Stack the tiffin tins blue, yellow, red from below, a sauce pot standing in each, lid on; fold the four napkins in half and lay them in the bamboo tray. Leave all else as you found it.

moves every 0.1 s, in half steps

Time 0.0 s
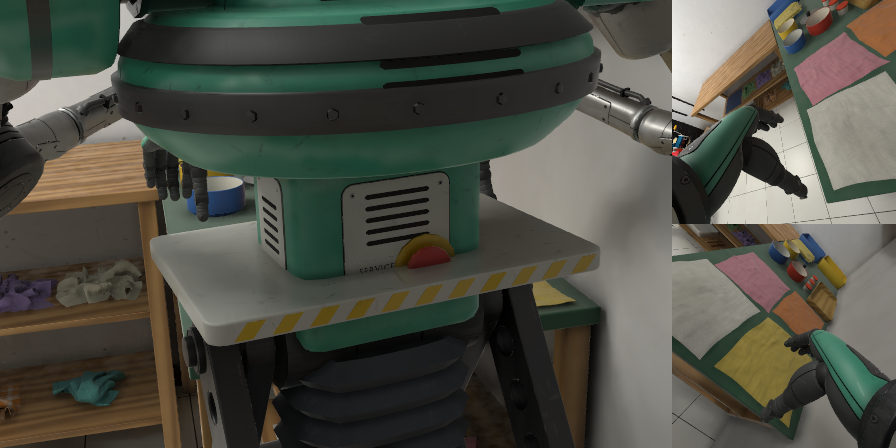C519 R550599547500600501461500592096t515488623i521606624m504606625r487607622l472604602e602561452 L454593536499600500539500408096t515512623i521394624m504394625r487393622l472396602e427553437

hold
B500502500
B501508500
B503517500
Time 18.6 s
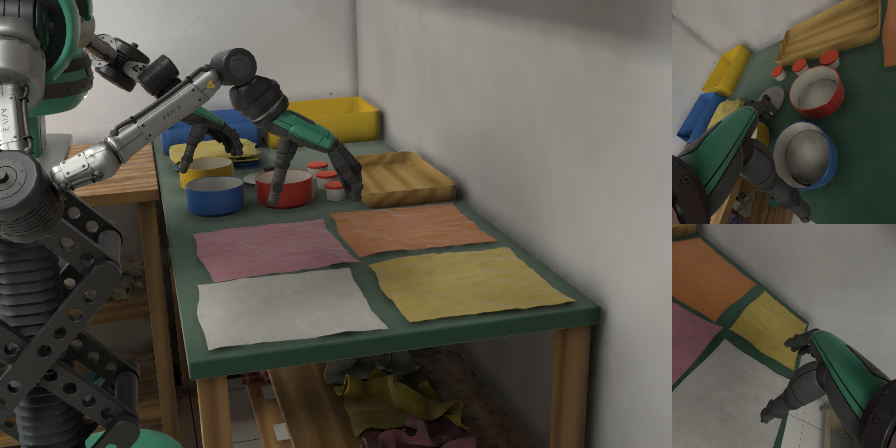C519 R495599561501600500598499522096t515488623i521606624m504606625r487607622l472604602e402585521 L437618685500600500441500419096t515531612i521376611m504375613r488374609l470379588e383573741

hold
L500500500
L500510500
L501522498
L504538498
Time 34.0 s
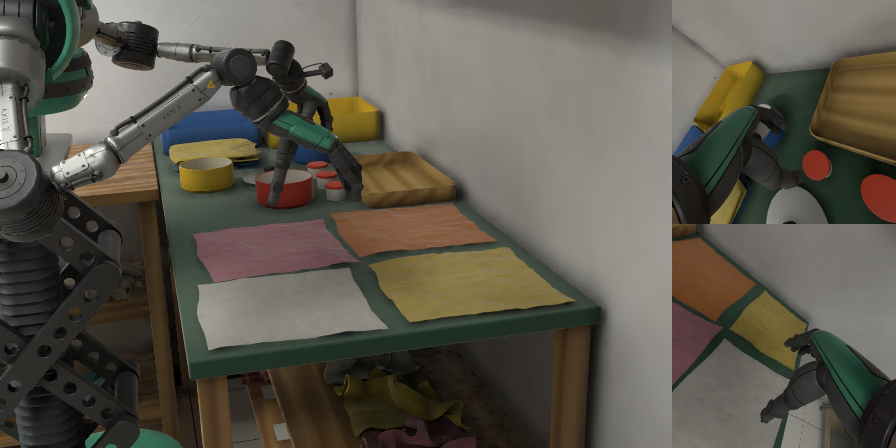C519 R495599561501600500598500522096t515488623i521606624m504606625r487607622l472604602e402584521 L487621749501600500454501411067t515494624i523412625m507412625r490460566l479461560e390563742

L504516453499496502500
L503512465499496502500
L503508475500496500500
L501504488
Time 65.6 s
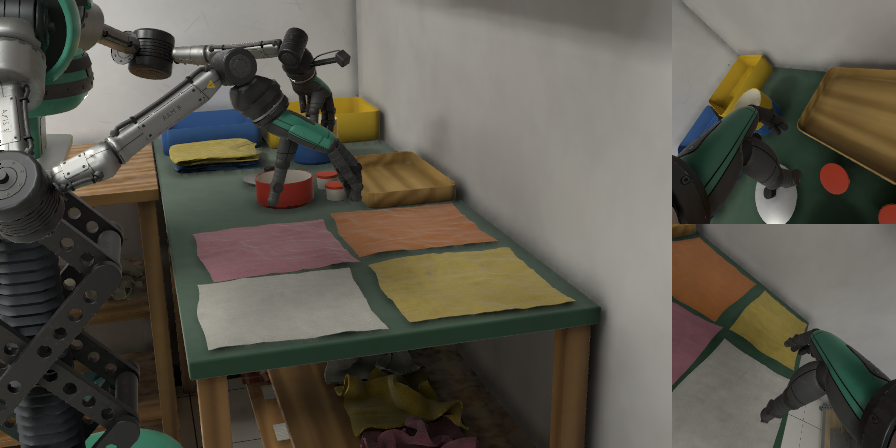C519 R495599561501600499598500522096t515488623i521606624m504606625r487607622l472604602e402585521 L491614733500600500473500404064t515493624i524413625m506413625r490459566l478461560e401567735

L510548431500476500500
L508542440500478500500e537518455
L507532451500482500500
L505524465500488500500
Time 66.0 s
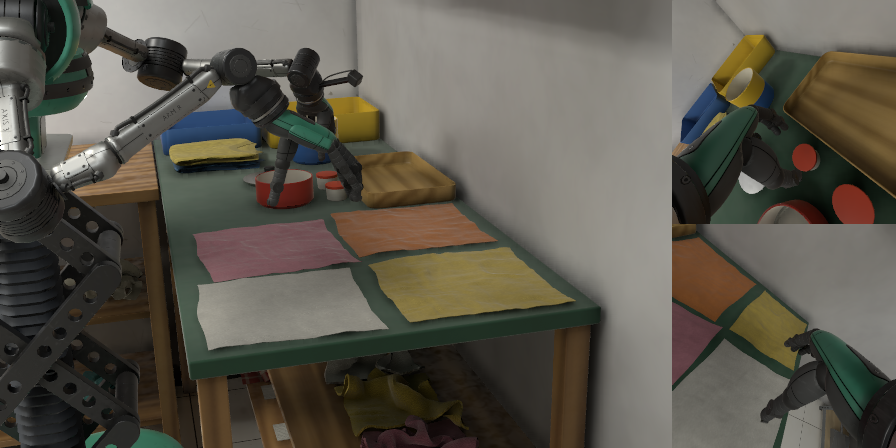C519 R495599561501600500598499522096t515488623i521606624m504606625r487607622l472604602e402585521 L493622722500600500487500401065t515493624i524413625m506413625r490459566l478461560e408571726

L503516478499492502500
hold
hold
hold
hold
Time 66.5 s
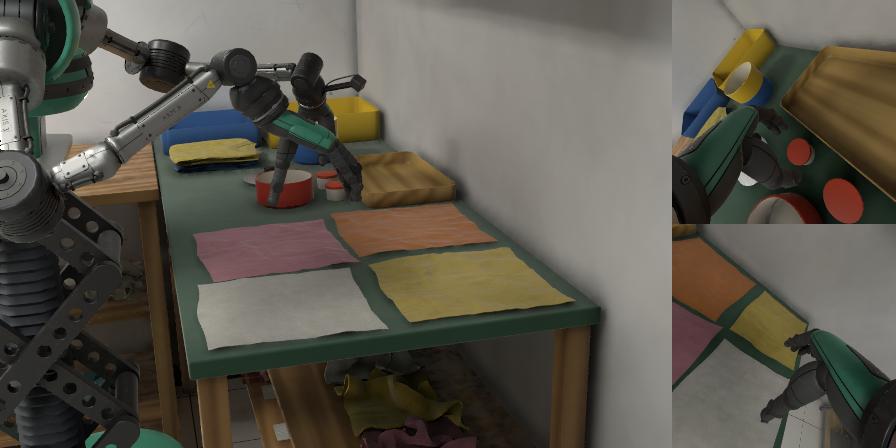C519 R495599561501600500598500522096t515488623i521606624m504606625r487607622l472604602e402585521 L493623720500600500490500401065t515493624i524413625m506413625r490459566l478461560e410572723

L500508500
L500518500
L502532501
L500538503501500498500
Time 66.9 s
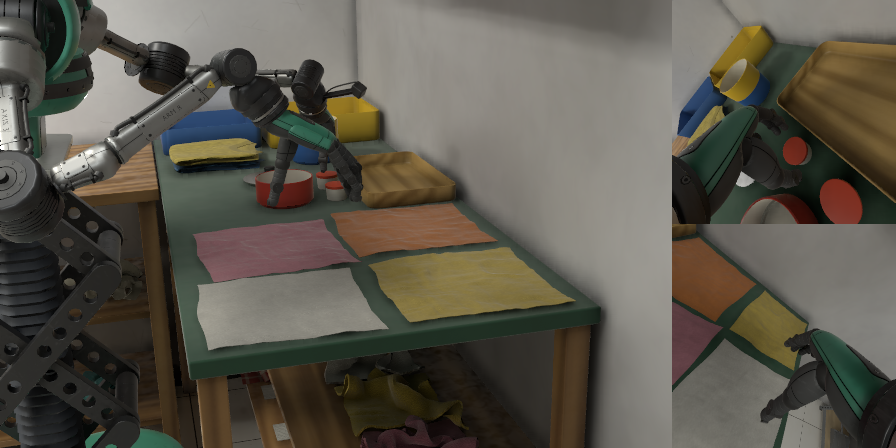C519 R495599561501600500598500522096t515488623i521606624m504606625r487607622l472604602e402585521 L493628720500600500490500401065t515493624i524413625m506413625r490459566l478461560e410573722

L500536503
L500530503
L502524501
L500518500
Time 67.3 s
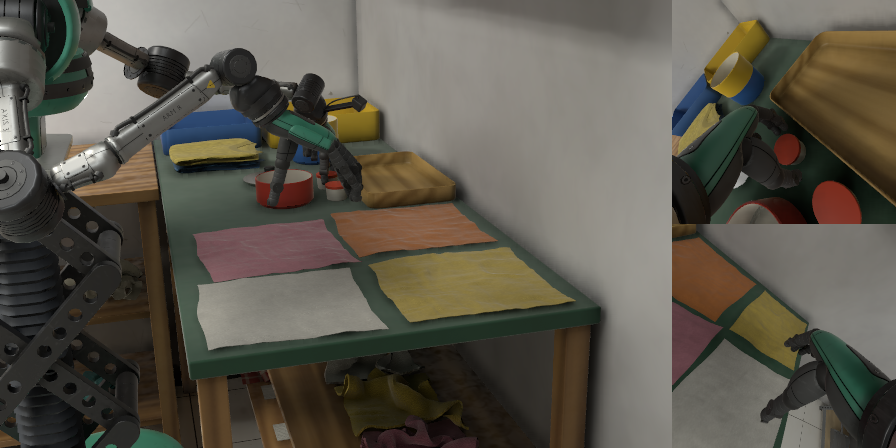C519 R495599561501600500598500522096t515488623i521606624m504606625r487607622l472604602e402585521 L494634721500600500489500401065t515493624i524413625m506413625r490459566l478461560e410575720

L500508500
hold
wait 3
Lt500494500i500506500m500506500
Lt500488500i500511500m500511500
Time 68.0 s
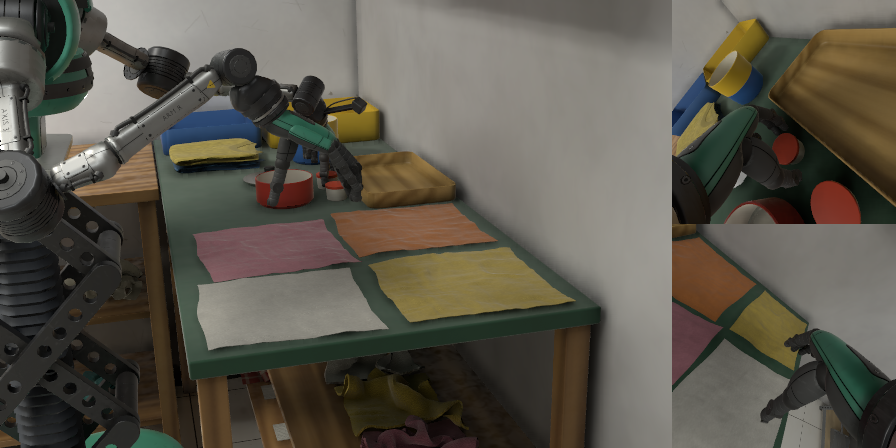C519 R495599561501600500598500522096t515488623i521606624m504606625r487607622l472604602e402585521 L494635721500600500489500401063t515492624i524415625m506414625r490459566l478461560e409576720

Lt500488500i500512500m500512500
Lt500489500i500511500m500512500
Lt500499500i500501500m500501500
Lt500495499i500501499m500501499r500500498l501500498
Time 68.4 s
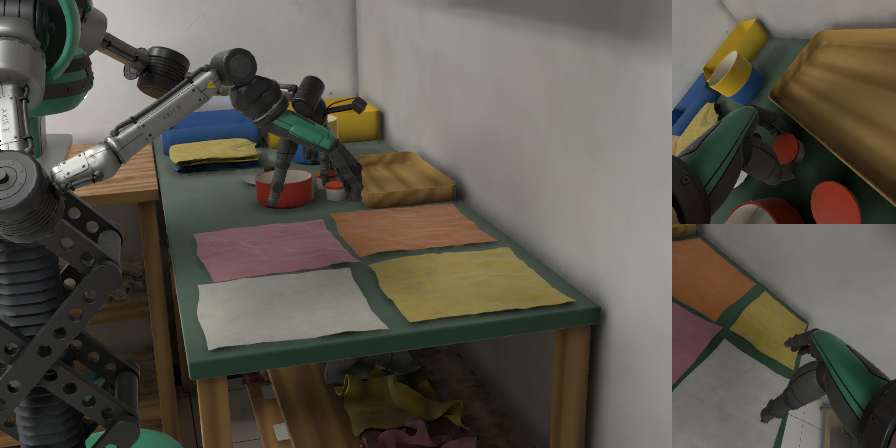C519 R495599561501600500598500522096t515488623i521606624m504606625r487607622l472604602e402585521 L494635721500600500489500401041t515482625i524426626m506426626r490459566l478461560e409576720

Lt501490498i499503499m500502499r500500497
Ll501500497
Lt501490499i499507500m500506499r500500497
Lt500491499m500507499r500500497l501500497
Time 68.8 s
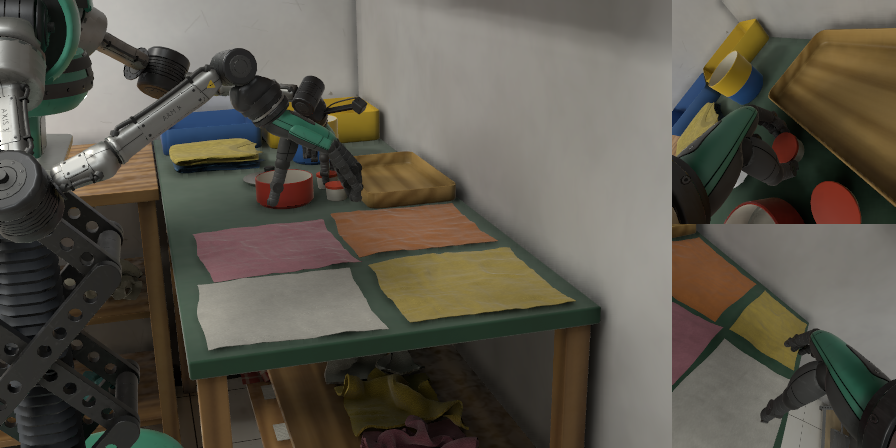C519 R495599561501600500598500522096t515488623i521606624m504606625r487607622l472604602e402585521 L494635721500600500489500401039t516480624i523425625m506425625r490460563l479461557e409576720

Li500507499r500500497
Lt500490498r500500497l500500498
L500500500t500489498r500500497l500500498
hold
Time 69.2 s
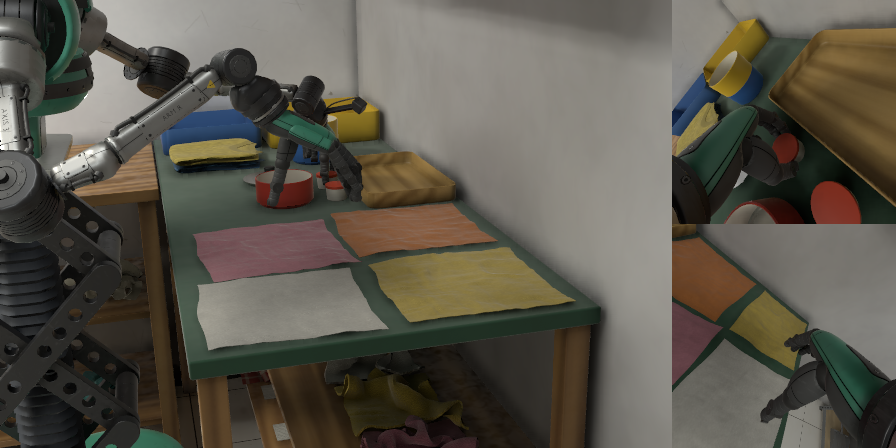C519 R495599561501600500598500522096t515488623i521606624m504606625r487607622l472604602e402585521 L494635721500600500489500401038t515480624i524427625m506426625r490460559l479461554e409576720

Lr500499497l500499498
L500490500
L500474500
L499456504500502500500
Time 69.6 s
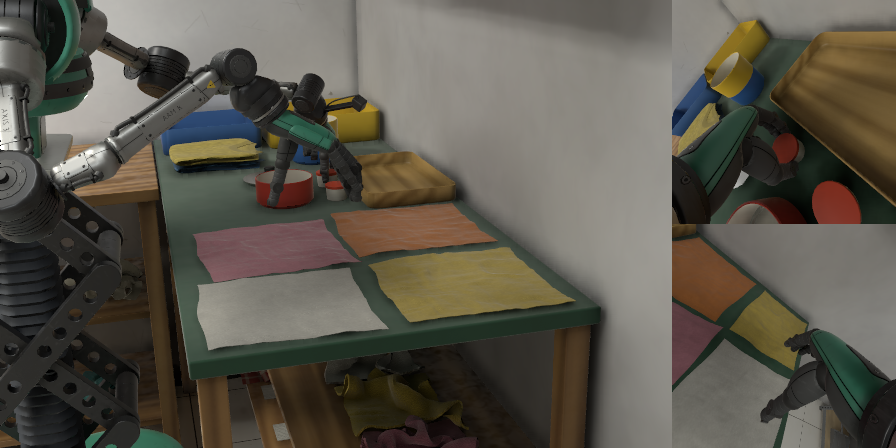C519 R495599561501600500598500522096t515488623i521606624m504606625r487607622l472604602e402585521 L494632720500600500489500401038t515480624i524427625m506426625r490459557l479460552e409575721

L498440513500504500500t501489498r499499499l500499499e496476527
L494434530500510500500
L491440547500516500500
L487448560499520502500r500498499l500499500
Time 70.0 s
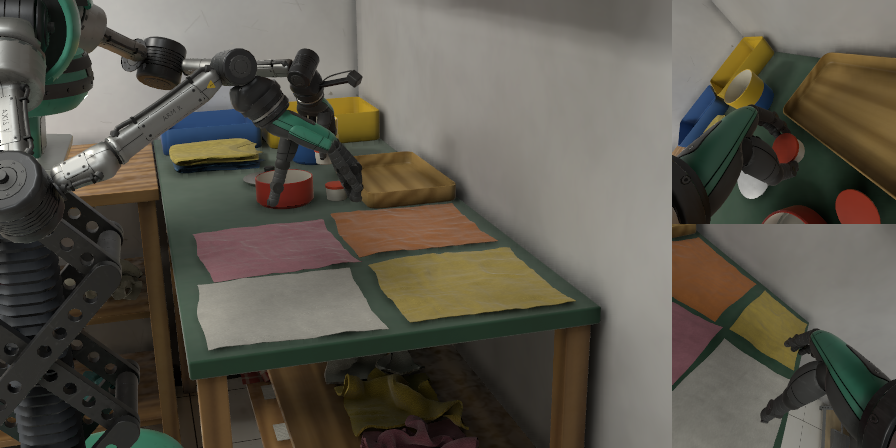C519 R495599561501600500598500522096t515488623i521606624m504606625r487607622l472604602e402585521 L493620726501600500483500401038t515480624i524427625m506426625r490458556l478459551e407571728

L489448564499520502500
L489448564500522500500
L488448562500522500500
L488452565500522500500
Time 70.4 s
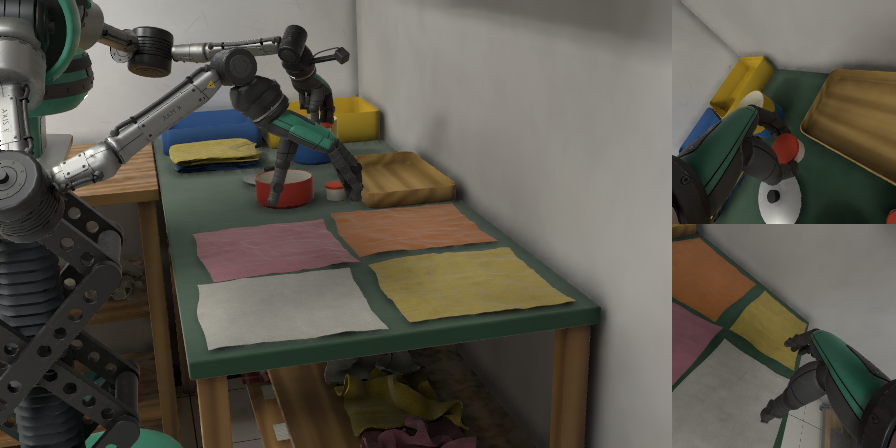C519 R495599561501600500598500522096t515488623i521606624m504606625r487607622l472604602e402585521 L490610739500600500468500405038t515480624i524427625m506426625r490457556l478458551e399565737

L489458568500520500500
L489470571500520500500e462472532
L488484575501520498500e462474529
L488496580501518498500
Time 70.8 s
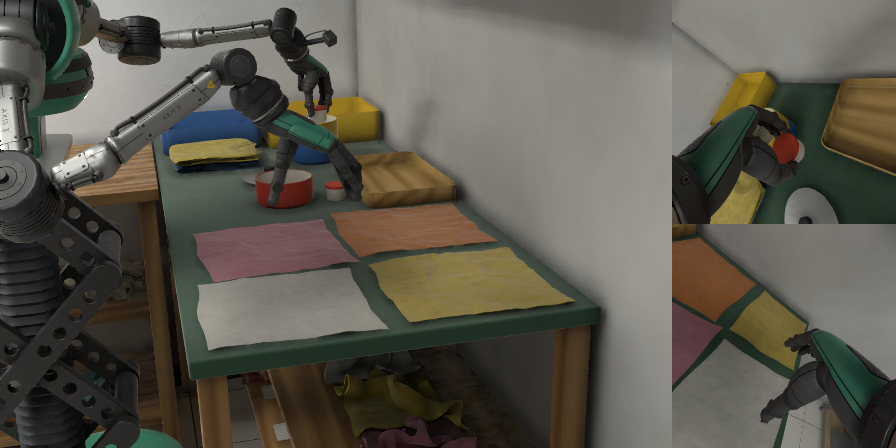C519 R495599561501600500598499522096t515488623i521606624m504606625r487607622l472604602e402585521 L488603754500600500454500411038t515480624i524427625m506426625r490457556l478458551e392560744

L487500581500518500500
L487500581500518500500
L487500581500518500500
L488500580501518498500
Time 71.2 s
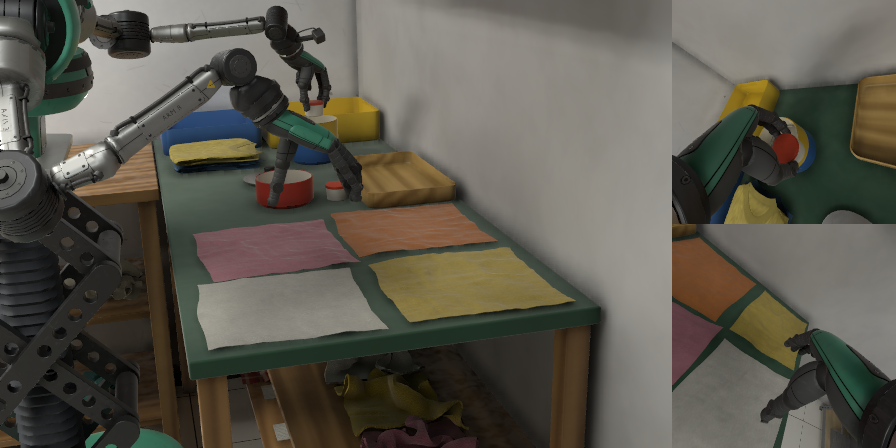C519 R495599561501600500598500522096t515488623i521606624m504606625r487607622l472604602e402585521 L485604771499600500443499418038t515480624i524427625m506426625r490457556l478458551e386557747

L487502577501518498500
L490516562500514500500
L495542538500508500500
L498558516
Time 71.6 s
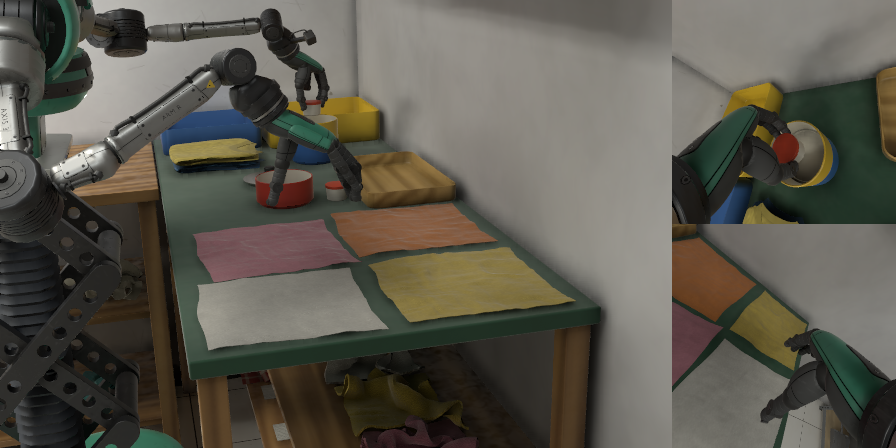C519 R495599561501600500598499522096t515488623i521606624m504606625r487607622l472604602e402585521 L483607783499600500435499424038t515480624i524427625m506426625r490457556l478458551e384557748

L499560504
L499550502
L499540502
L498524499
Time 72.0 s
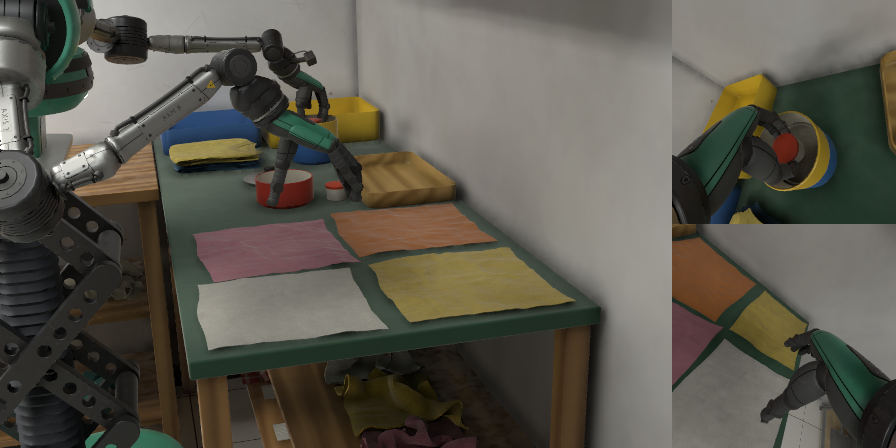C519 R495599561501600500598500522096t515488623i521606624m504606625r487607622l472604602e402585521 L483618784499600500435500424038t515480624i524427625m506426625r490457556l478458551e385561746

L500510497
hold
hold
L500498500500502500500
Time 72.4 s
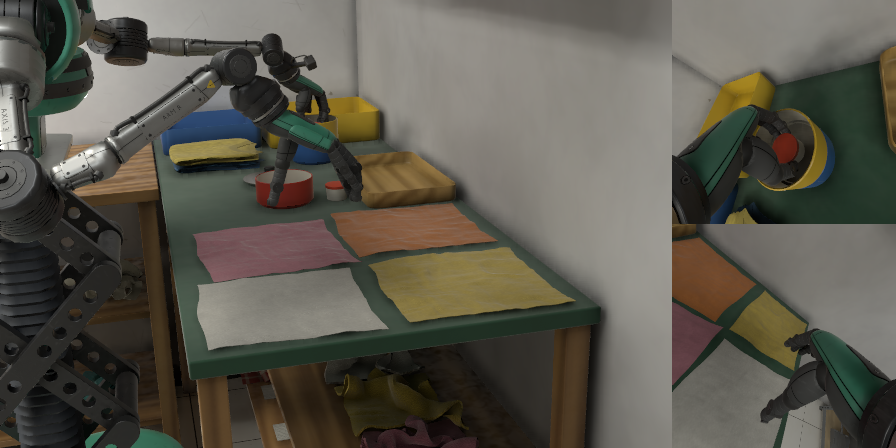C519 R495599561501600500598500522096t515488623i521606624m504606625r487607622l472604602e402585521 L483620784500600500435500424038t515480624i524427625m506426625r490457556l478458551e385561746

hold
L499502502
L500504500
L500504500
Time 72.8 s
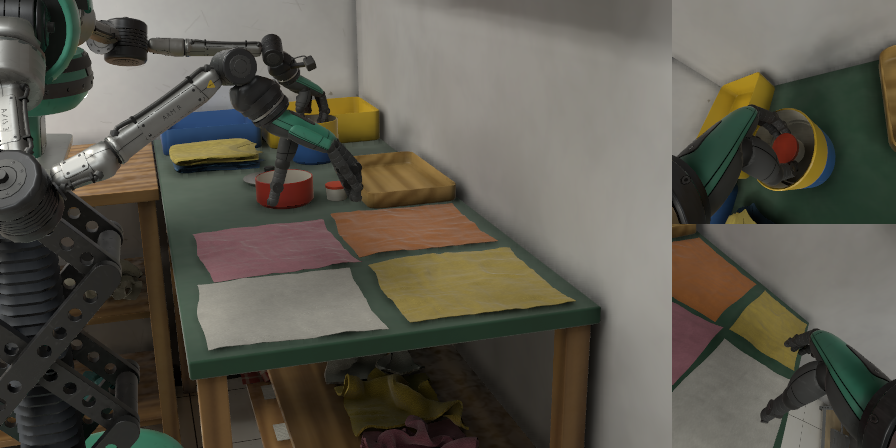C519 R495599561501600500598500522096t515488623i521606624m504606625r487607622l472604602e402585521 L483620784500600500434500425038t515480624i524427625m506426625r490457556l478458551e385561746

L500504500
L500504500
L500506500
hold
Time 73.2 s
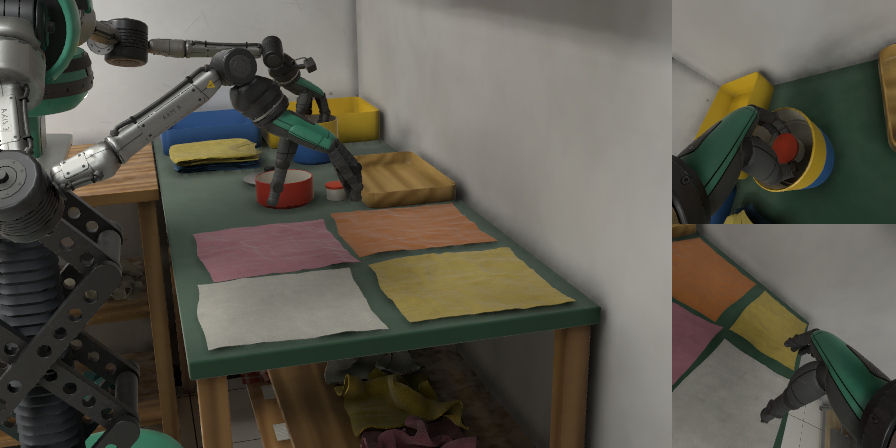C519 R495599561501600500598500522096t515488623i521606624m504606625r487607622l472604602e402585521 L483621784500600500434500425038t515480624i524427625m506426625r490457556l478458551e385562746

L500504500
L500504500t502489498m500506498e500494503
L498506499
L500498500e498504499
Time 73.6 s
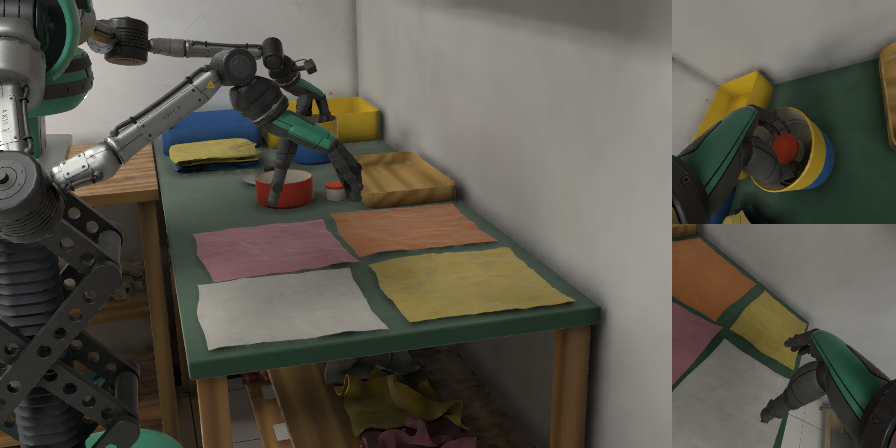C519 R495599561501600500598500522096t515488623i521606624m504606625r487607622l472604602e402585521 L483622784500600500434500425038t516480624i524427625m507427625r490457556l478458551e385561746

L500498500
hold
hold
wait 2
Lt500493499i499503499m500503499
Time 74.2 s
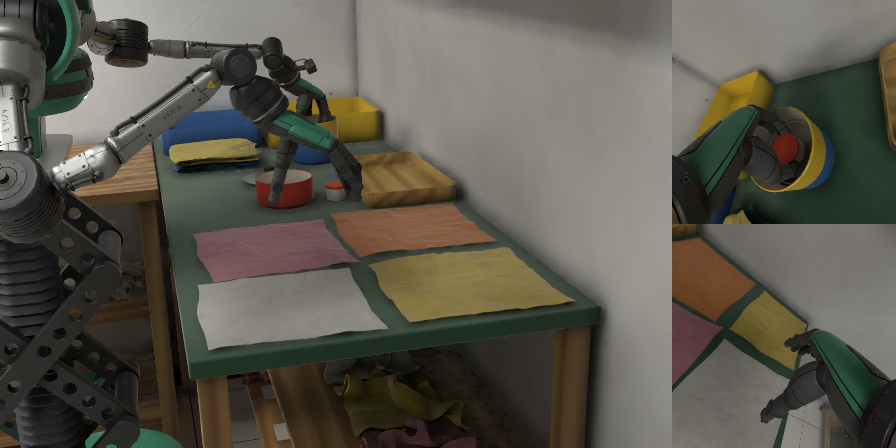C519 R495599561501600500598499522096t515488623i521606624m504606625r487607622l472604602e402585521 L483622784500600500434500425038t516480624i524427625m507427625r490457556l478458551e385562745

Lt500498500i500501500m500501500
Lt500501500i500499500m500499500
Lt500501500i500499500m500499500
Lt500502500i500498500m500498500
Lt500502500i500497500m500497500
Lt500505500i500495500m500495500r500501502l500501501
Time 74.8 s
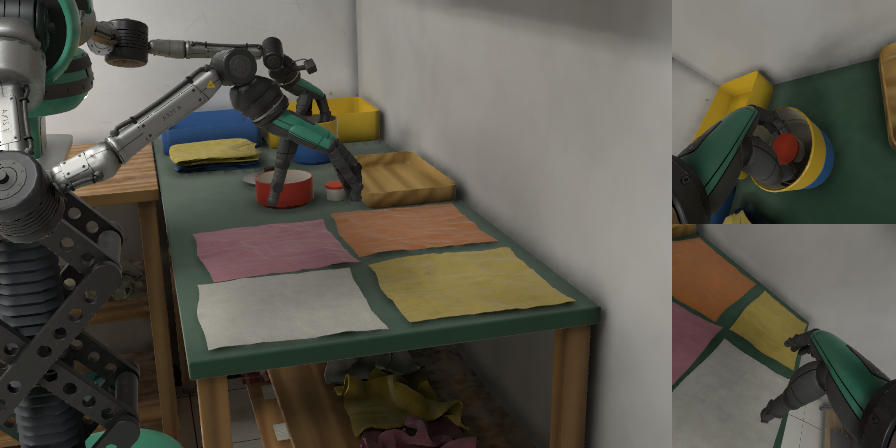C519 R495599561501600500598500522096t515488623i521606624m504606625r487607622l472604602e402585521 L483622784500600500434500425044t516483624i524424625m507424625r490457556l478458551e385562745

Lt499504500i500495500r500504504l501502505
Lm500497500r500501505l500501503
Lr500501503l501502505
Lr500499504l501501504
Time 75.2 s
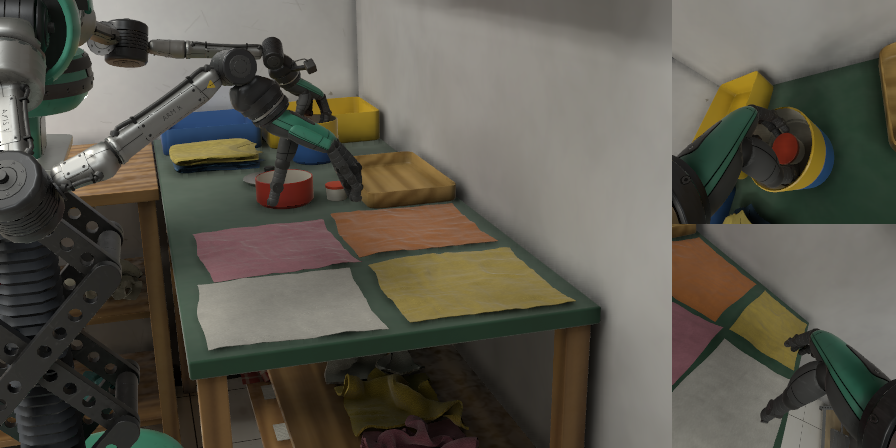C519 R495599561501600500598500522096t515488623i521606624m504606625r487607622l472604602e402585521 L483622784500600500434500425052t515487624i524419625m507420625r490459560l478460555e385562745

Lr500500504
hold
Lr500500502l500500502
Lr500500502l500500501
L498496499
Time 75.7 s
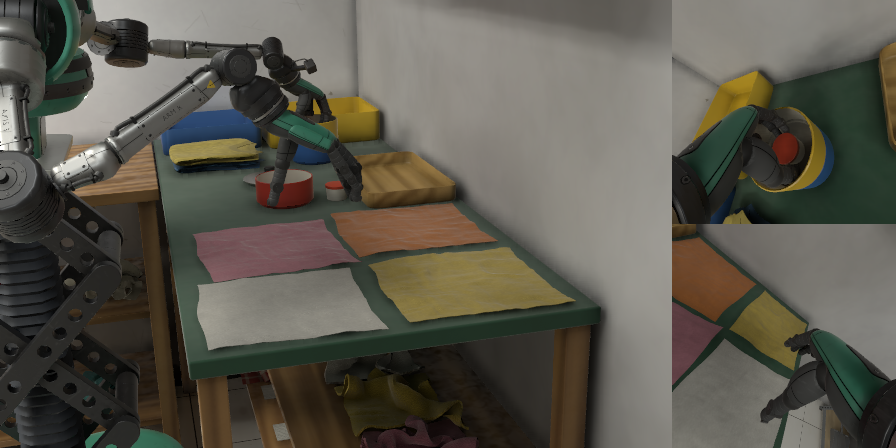C519 R495599561501600500598500522096t515488623i521606624m504606625r487607622l472604602e402585521 L483622784500600500434500425053t515487624i524419625m507419625r490459565l479461559e385562745

L498488499r500501501
L499476502
L500464500
L500454500
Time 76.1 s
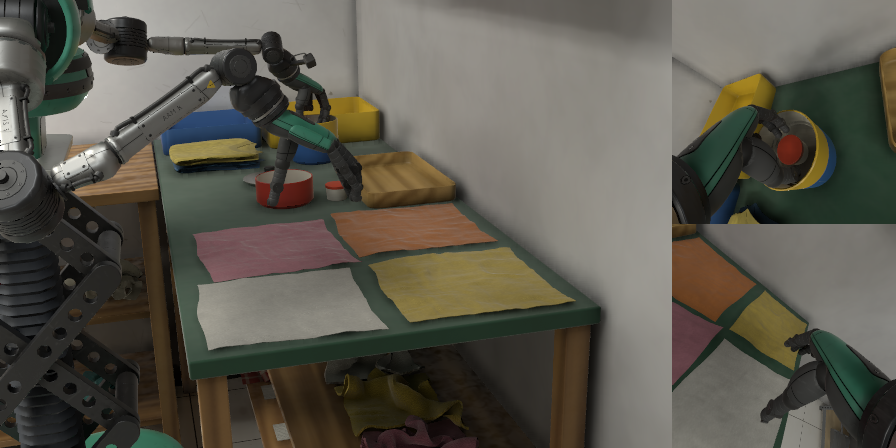C519 R495599561501600500598500522096t515488623i521606624m504606625r487607622l472604602e402585521 L483618784500600500434500425053t515487624i524419625m507419625r490460566l479461559e384561746

L500452500
L500454500
L500460500
L500464500
